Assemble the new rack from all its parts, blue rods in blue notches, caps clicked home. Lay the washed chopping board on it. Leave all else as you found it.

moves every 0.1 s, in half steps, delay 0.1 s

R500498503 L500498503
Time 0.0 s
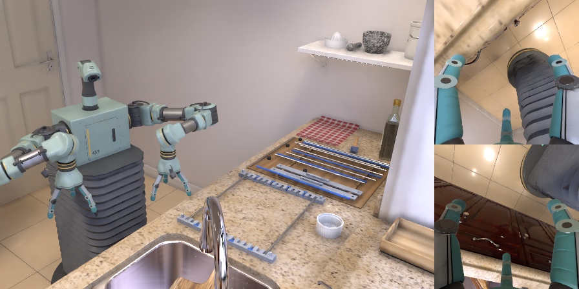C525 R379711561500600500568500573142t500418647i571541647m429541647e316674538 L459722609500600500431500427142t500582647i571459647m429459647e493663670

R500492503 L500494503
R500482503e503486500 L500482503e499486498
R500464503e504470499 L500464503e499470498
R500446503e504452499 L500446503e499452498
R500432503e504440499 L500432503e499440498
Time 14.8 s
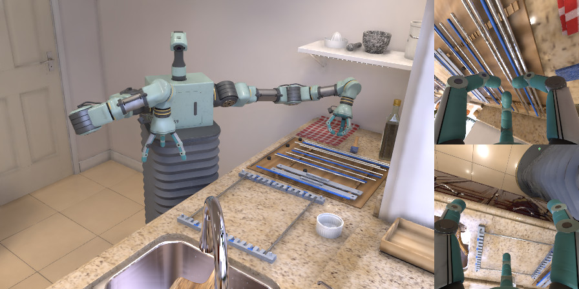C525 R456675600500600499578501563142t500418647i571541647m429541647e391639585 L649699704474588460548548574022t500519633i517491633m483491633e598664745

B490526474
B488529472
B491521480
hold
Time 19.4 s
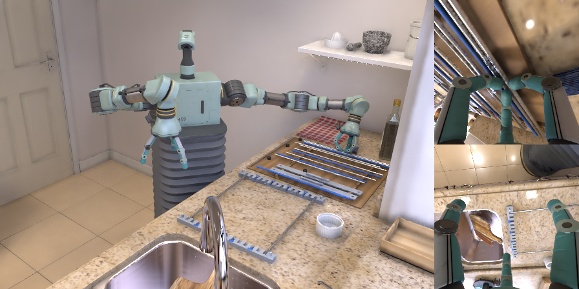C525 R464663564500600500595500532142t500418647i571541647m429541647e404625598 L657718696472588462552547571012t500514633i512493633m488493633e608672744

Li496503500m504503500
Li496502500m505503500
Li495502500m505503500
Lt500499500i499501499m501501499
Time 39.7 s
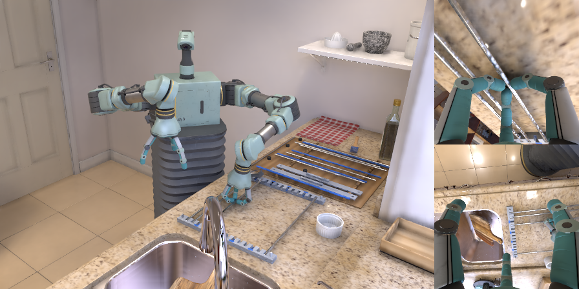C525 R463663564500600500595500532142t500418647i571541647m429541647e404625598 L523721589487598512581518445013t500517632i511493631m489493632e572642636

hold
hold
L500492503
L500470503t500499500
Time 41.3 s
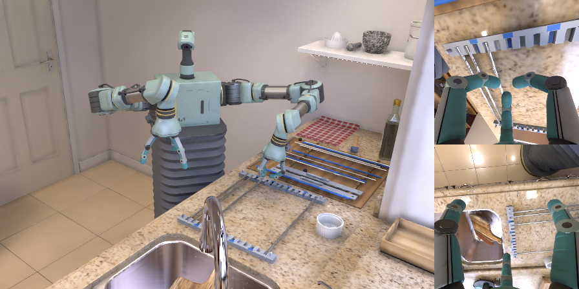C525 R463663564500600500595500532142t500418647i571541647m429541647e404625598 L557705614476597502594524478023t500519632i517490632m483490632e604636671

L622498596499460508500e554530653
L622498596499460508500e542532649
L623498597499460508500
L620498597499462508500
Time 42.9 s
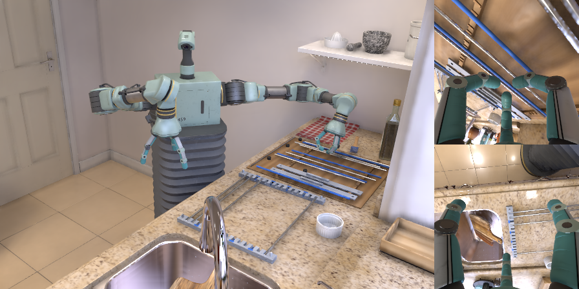C525 R464663564500600500595500532142t500418647i571541647m429541647e404625598 L630706671467590473575542551023t500519632i517490632m483490632e610659744

L620498597500462507500
L619506595499462506500
L612518590498464507500
L584538569499472506500
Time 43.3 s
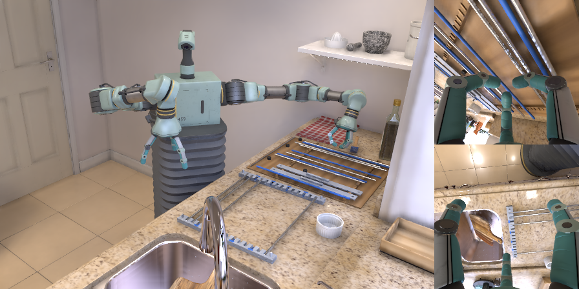C525 R464663564500600500595500532142t500418647i571541647m429541647e404625598 L649706685470589466561546565023t500519632i517490632m483490632e609659746

L553552545500480503500
L523546523
L509528511
hold
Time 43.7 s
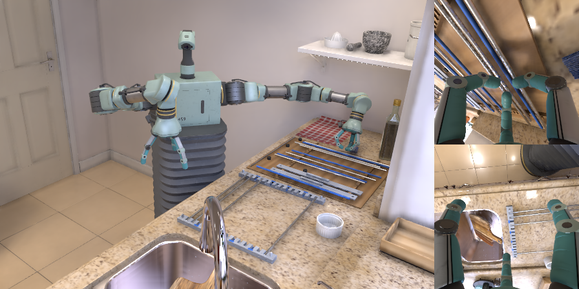C525 R464663564500600500595500532142t500418647i571541647m429541647e404625598 L657713692471588463553547571023t500519632i517490632m483490632e610658744

hold
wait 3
L496496501
L494494499
hold
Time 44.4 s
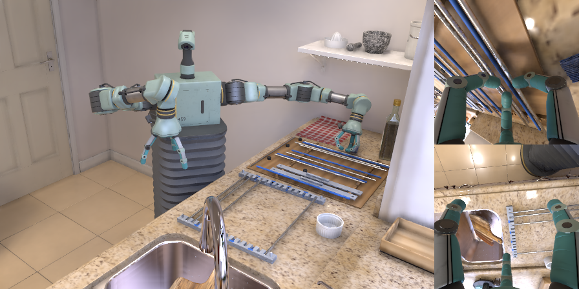C525 R464663564500600500595500532142t500418647i571541647m429541647e404625598 L658714692472588462553547571023t500519632i517490632m483490632e610659744

L494496499
hold
L496496501
hold
hold
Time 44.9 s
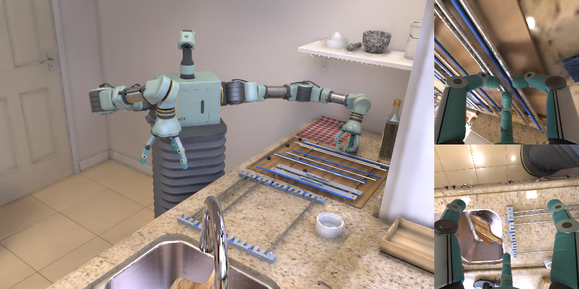C525 R464663564500600500595500532142t500418647i571541647m429541647e404625598 L657714692472588462553547571023t500519632i517490632m483490632e610659744

L496504501
L494512499
L494518499
L496518501
L496512501
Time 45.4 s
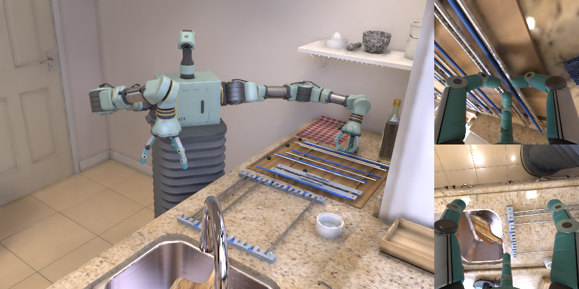C525 R464663564500600500595500532142t500418647i571541647m429541647e404625598 L657716691472588462553547571023t500519632i517490632m483490632e610659744

hold
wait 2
Li500500501
hold
Lt500496501i497502501m503502501
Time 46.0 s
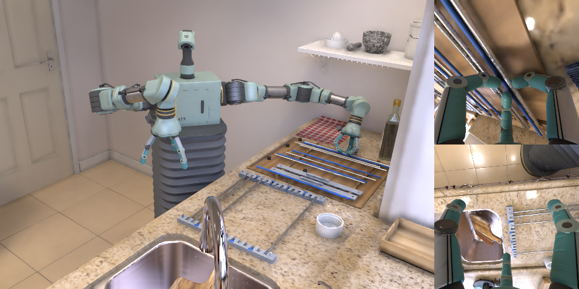C525 R463663564500600500595500532142t500418647i571541647m429541647e404625598 L657718691472588462553547571023t500519632i517490632m484491632e610659744

Lt500495500i496502500m504502500
Li496502500
Lt500501499i496502500m504502500
Lt500502500i496502501m504502501
Li497502501
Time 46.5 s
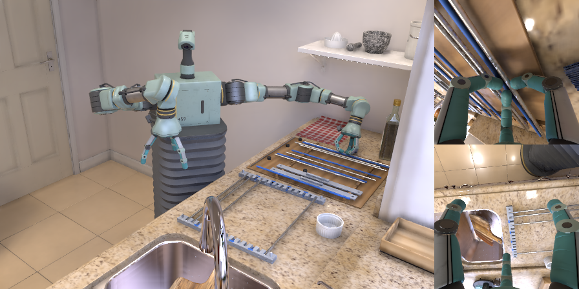C525 R464663564500600500595500532142t500418647i571541647m429541647e404625598 L657718692472588462553547571014t500516633i513492632m488493632e610659744

Li496502500m504502500
Li496503500m504503500
Li496503500m504503500
Li496503500m504503500
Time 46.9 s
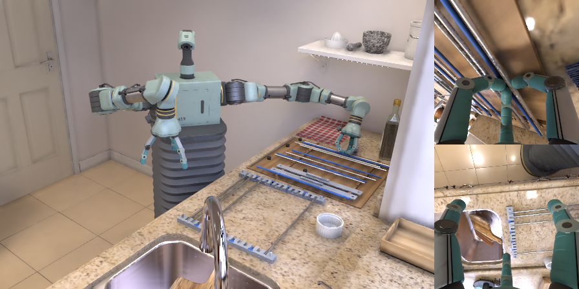C525 R463663564500600500595500532142t500418647i571541647m429541647e404625598 L657718691472588462553547571009t500518633i508495632m492495632e610659744

Lt500499500i500501500m501500500
Lt500497498i497501497m503501497
L497494500t500495497i496502496m504501496
L497470500t500496498
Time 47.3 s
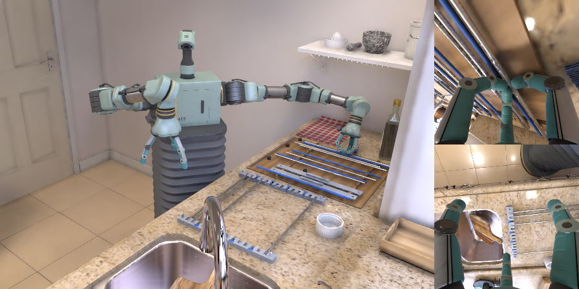C525 R464663564500600500595500532142t500418647i571541647m429541647e404625598 L657718691472588462553547571006t500517633i507497632m493497633e610659744

L491442495500502500500t500496499i495502497m505502497e499500498
L463424475500510497500e499498508
L434422450501520494500e496504511
L404442428501532492500
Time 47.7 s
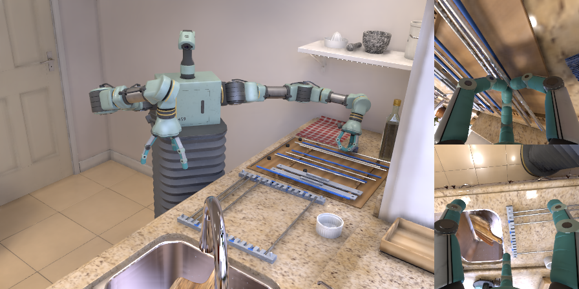C525 R464663564500600500595500532142t500418647i571541647m429541647e404625598 L656712690472588463553547570005t500515632i507496632m493497632e610659745

L386464411501538492500
L376482404501542492500
L373492401501542492500
L370494400501542492500
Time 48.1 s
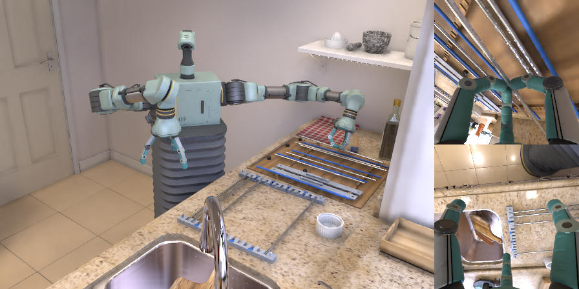C525 R463663564500600500595500532142t500418647i571541647m429541647e404625598 L642706678470590469567543560005t500515632i507496632m493496633e609660746

L370496400501542492500
L370496400500542493500
L370496400500542493500
L370496400501542492500
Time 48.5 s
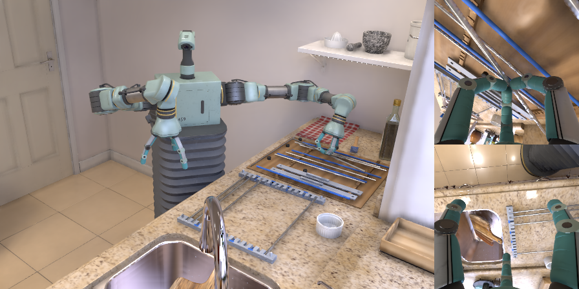C525 R464663564500600500595500532142t500418647i571541647m429541647e404625598 L623705663468592477580539545005t500515632i507496633m493496633e611657740

L370496400500542490500
L369496399500542490500e515450385
L370496400500542490500e510446376
L370494400501542492500
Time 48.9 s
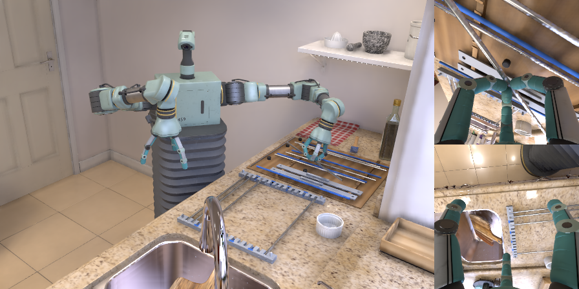C525 R464663564500600500595500532142t500418647i571541647m429541647e404625598 L605706648468594484590535526005t500515632i507496633m493496633e615651727

L370494400501542492500
L370496400501542492500
L369496402501542492500
L370496400501542492500e460458334
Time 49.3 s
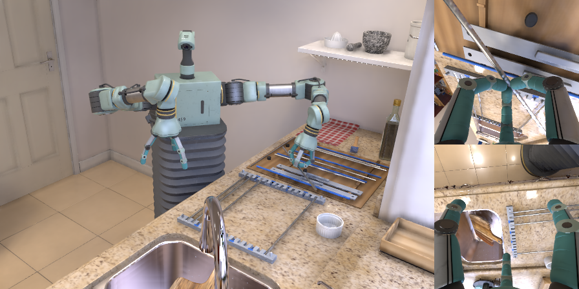C525 R464663564500600500595500532142t500418647i571541647m429541647e404625598 L586705632470595492595530506005t500515632i507496633m493496633e615643707

L370496400500542493500e449462335
L369496399500542493500
L369496399500542490500
L367496400500542490500
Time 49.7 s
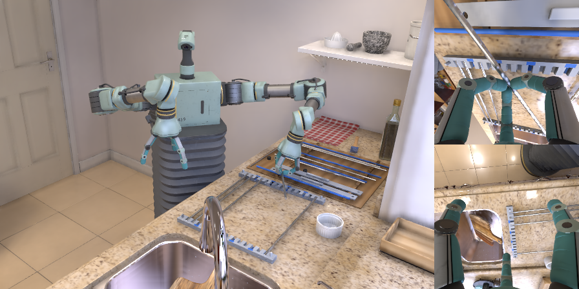C525 R464663564500600500595500532142t500418647i571541647m429541647e404625598 L567705617473596499595526485005t500515632i507496633m493496633e609637682

L369496399500542490500
L369498402500542490500
L372498402501542492500
L373510404501542492500
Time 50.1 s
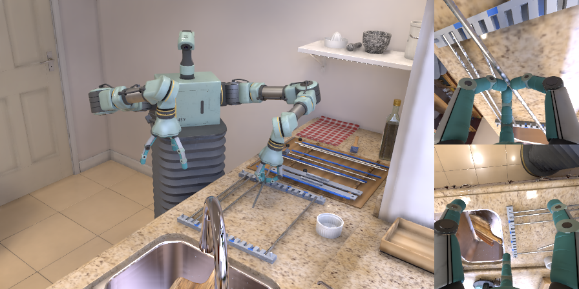C525 R463663564500600500595500532142t500418647i571541647m429541647e404625598 L549705601479598505591522465005t500515632i507496632m493496633e596634659

L380526410500538493500
L410548436498528494500
L444562460498518497500
L475552484
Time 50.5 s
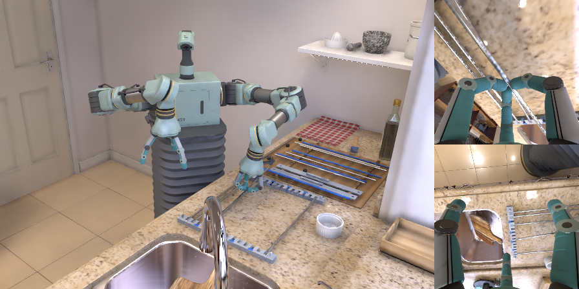C525 R463663564500600500595500532142t500418647i571541647m429541647e404625598 L531708587484598510583519447005t500515632i507496632m493496633e577635640

hold
hold
hold
L500500503
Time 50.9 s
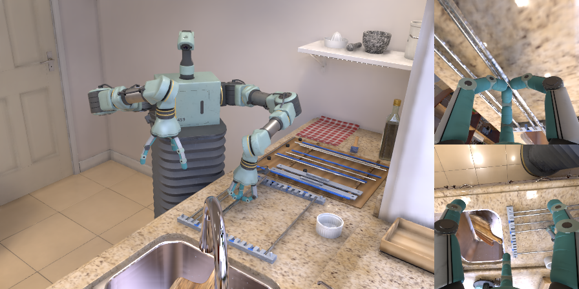C525 R463663564500600500595500532142t500418647i571541647m429541647e404625598 L528715585485598510581518444005t500515632i507496632m493496633e574639637

hold
hold
L501506504502502499500
L502512509503506498500
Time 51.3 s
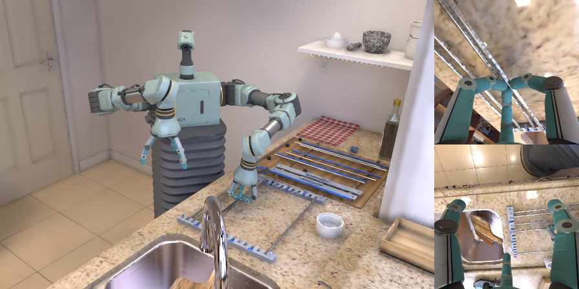C525 R463663564500600500595500532142t500418647i571541647m429541647e404625598 L528716585485598510581518444005t500515632i507496632m493496633e574639637

L500518507
L499516506
L497512502502502499500
L496506498
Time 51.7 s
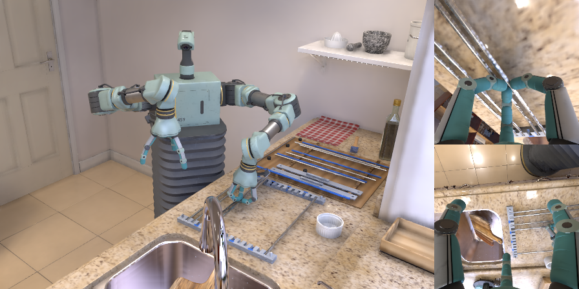C525 R463663564500600500595500532142t500418647i571541647m429541647e404625598 L528718585486598511580518443005t500515632i507496632m493496633e573640636

L496506498500500500500
L497504500498500501500
L498506501497500502500
L500504503
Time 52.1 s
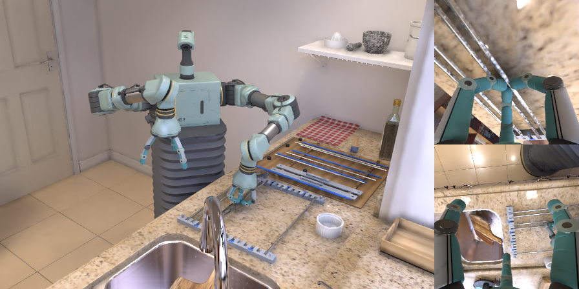C525 R463663564500600500595500532142t500418647i571541647m429541647e404625598 L528719585487598512580518442005t500515632i507496633m493496633e572641636

hold
L500500503498500501500
hold
hold
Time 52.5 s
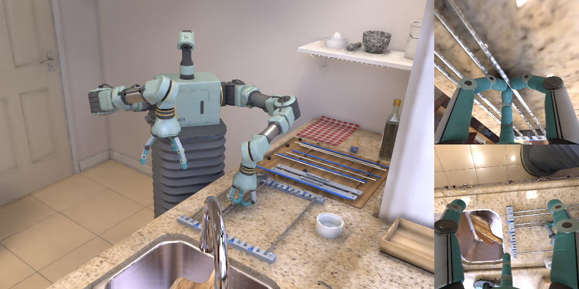C525 R463663564500600500595500532142t500418647i571541647m429541647e404625598 L528720585486598511580518442005t500515632i507496633m493496633e573642636

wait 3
L502498506
hold
hold
L502498503
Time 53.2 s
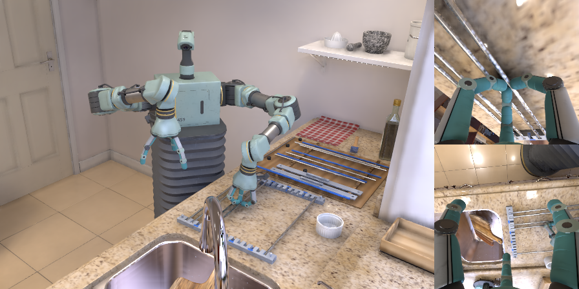C525 R463663564500600500595500532142t500418647i571541647m429541647e404625598 L528721585485598510580518442005t500515632i507496633m493496633e573642636

hold
hold
hold
Lt500499499i499501498m502501498
